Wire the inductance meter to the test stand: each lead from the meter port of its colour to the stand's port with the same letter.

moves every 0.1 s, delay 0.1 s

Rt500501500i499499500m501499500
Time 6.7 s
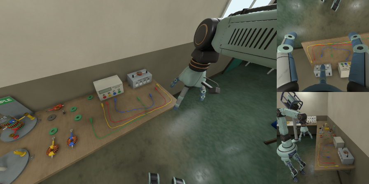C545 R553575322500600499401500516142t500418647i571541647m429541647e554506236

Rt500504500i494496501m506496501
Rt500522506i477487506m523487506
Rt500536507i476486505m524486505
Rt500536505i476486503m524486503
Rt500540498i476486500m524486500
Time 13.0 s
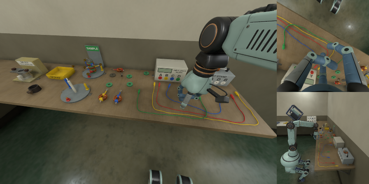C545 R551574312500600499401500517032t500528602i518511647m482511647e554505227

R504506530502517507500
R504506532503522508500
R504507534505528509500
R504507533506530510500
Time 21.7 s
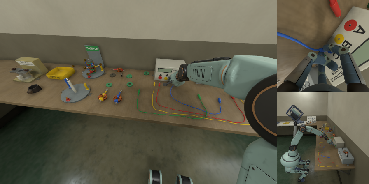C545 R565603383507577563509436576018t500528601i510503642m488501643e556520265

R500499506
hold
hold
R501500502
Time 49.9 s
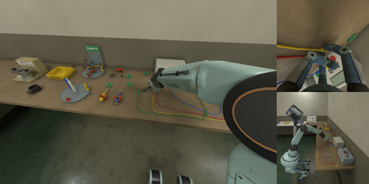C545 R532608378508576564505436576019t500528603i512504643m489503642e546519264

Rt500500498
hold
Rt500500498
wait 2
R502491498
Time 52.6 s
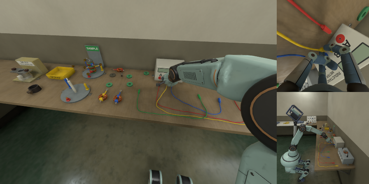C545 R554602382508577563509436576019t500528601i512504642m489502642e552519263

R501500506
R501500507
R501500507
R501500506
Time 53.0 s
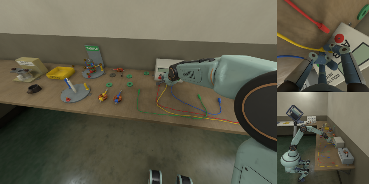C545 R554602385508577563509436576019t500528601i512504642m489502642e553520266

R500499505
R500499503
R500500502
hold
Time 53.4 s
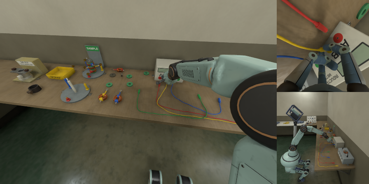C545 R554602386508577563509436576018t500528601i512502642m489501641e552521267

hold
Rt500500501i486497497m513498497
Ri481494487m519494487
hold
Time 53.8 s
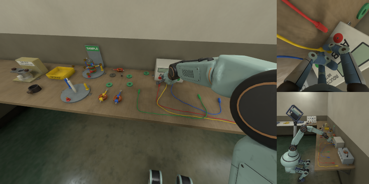C545 R554602386508577563509436576018t500528602i511501643m489500642e552521267

Rt500500499
Ri482498488m519499487
Rm519500489
hold
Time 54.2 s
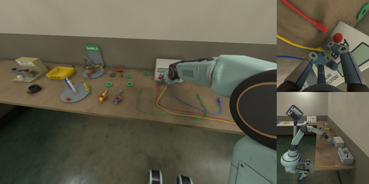C545 R554602386508577564509436576018t500528601i512499641m489497640e552521267

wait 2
R500499502
R500499503
hold
R501500501
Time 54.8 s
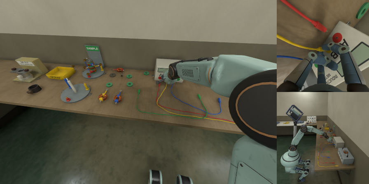C545 R554602387508577563509436576018t500528601i512499640m489497640e552521267

hold
hold
hold
R500501503
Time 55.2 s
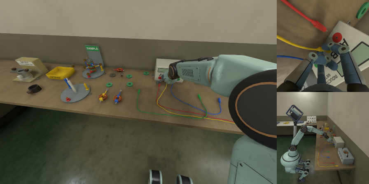C545 R555602387508577563509436576018t500528601i512498640m489497640e553521267

R500501504
R501501505
R501500505
R501500506
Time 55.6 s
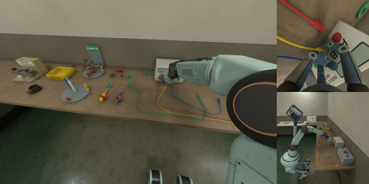C545 R555602388508577563509436576019t500528601i512497639m489495639e553522268

hold
R500502501
R500501498
R500501497
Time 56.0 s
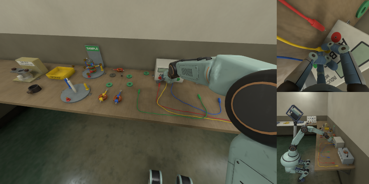C545 R555602388508577564509436576019t500528601i512498640m490496640e552522268

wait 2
R500500499
hold
Rt500500501i489500494m509501496
Ri509505498m490505499
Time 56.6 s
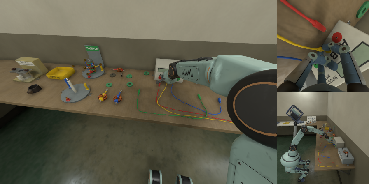C545 R555602388508577563509436576018t500528601i512499640m490497640e553522268

Rm491505499
Ri509504498m491505498
Rt500500499i510507503m489508503
Ri501506506m497507506
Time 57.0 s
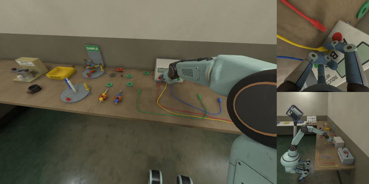C545 R555602388508577563509436576031t500528602i521504638m480504639e553522268

Ri495504504m503505504
Ri493502504m505503504
Ri497501504m503502503
Rt500500501i500501503
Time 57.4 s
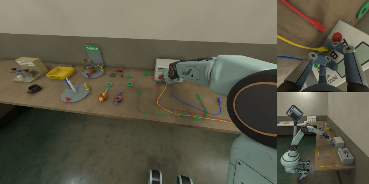C545 R555602388508577563509436576031t500528601i518510645m481510645e553522268

hold
Rt500500501
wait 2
R499501497497500501500
R498501492493501501500
R498501489490502501500
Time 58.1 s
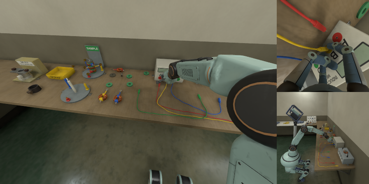C545 R555602387507579561510439578032t500529602i519510646m481511647e552522268

R497502488490501501500
R498502491493501501500
hold
hold
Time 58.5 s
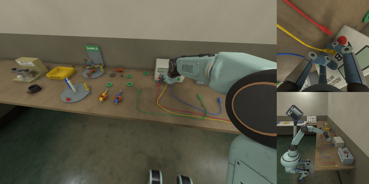C545 R554603382507585551512448585032t500528602i519510646m481511647e552522268

hold
Ri495498501m505498501
Ri490495495m510494495
Ri490495495m510494495
Ri490494495m510494495
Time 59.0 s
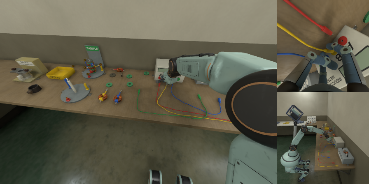C545 R554603382507586551512448585022t500529602i513507645m487507645e552522268

Ri491495494m510495494
Ri490495494m510495494
hold
Rt500499498m509497495
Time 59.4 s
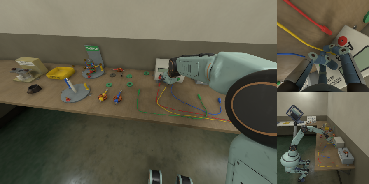C545 R554603382507586551512448585016t500528602i509504642m491504642e552522268

Rt500499499
Rt500499498i492497495
Rt500499498
hold
R500500500
R501499504
R501499509
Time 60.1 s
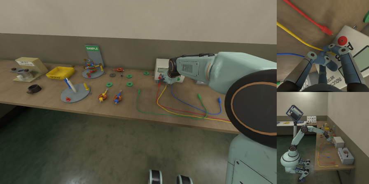C545 R554603383507586551512448585015t500527599i509503642m491503642e552522269

R502499512
R502499514
R502500515t500500499i492504498m508505498
R502500517t500500498i495506500m505507500
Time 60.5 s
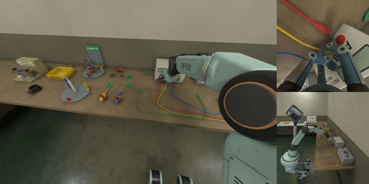C545 R554603387507586551513449585016t500527599i509494638m492494638e552525273

R503499518i493507500m506508500
R502501518
R502501516t500500501m507511502
R501502511501500500500i494513503
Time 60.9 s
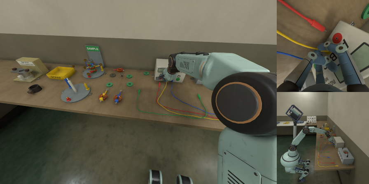C545 R555602391507586550513449585024t500527597i509486634m491486634e552528276

R500502504
R499503497
R498503491
R498503489
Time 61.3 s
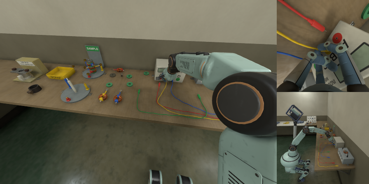C545 R555602388507586551513449585018t500527598i509492637m492492638e552525273

R499502493i493504498m508505498
Rt500500499m508500497
Ri493500496m508500496
Ri493501497m508501497
Ri506503501m494503501
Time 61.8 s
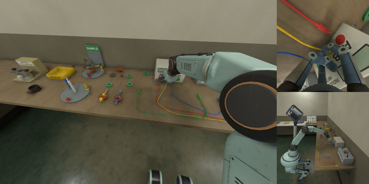C545 R554603385507586551513449585013t500527597i509500640m492500641e552524271

Rt500500501i505502499m495502499
Rt500501502i505502500m495501500
Rt500501502i505503500m495503500
R500500500t500501502i508507504m492507504
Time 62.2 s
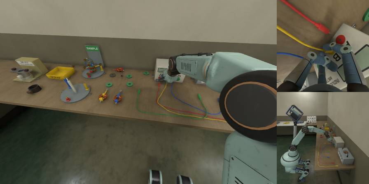C545 R554603385507586551513449585021t500528599i515503640m487502641e552524271

Rt500501502i503506503m495507504
Ri500504502m498505503
Rt500499498i498502502m500503502
Rt500499499m500502502
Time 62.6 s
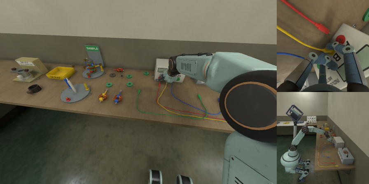C545 R554603385507586551513449585029t500528599i517509644m482510645e552524271

Rt500499498i500501502
Ri501501502
Ri501501502
hold
R500499499t500500501
R499492497
R497483494t500501502
R492477489502502499500t500501502
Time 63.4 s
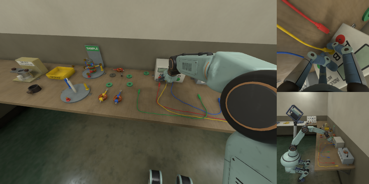C545 R554601384507586551513449585030t500527599i518510647m482510646e552522269

R485477485505504498500t500501503
R476486485507505498500
R471498487508506497500
R474509493506505497500
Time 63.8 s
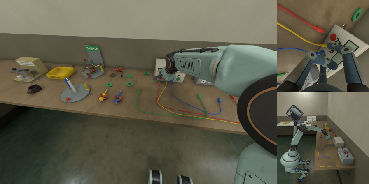C545 R546593379513581557516441579031t500529602i518510647m482510646e549517261

R481515498504503498500
R489515500503502499500
R495513499
R499507499
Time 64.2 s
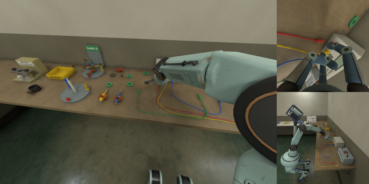C545 R539598378519577561517436575031t500529603i518510647m482510646e547518262

hold
hold
hold
R503507502500500501500
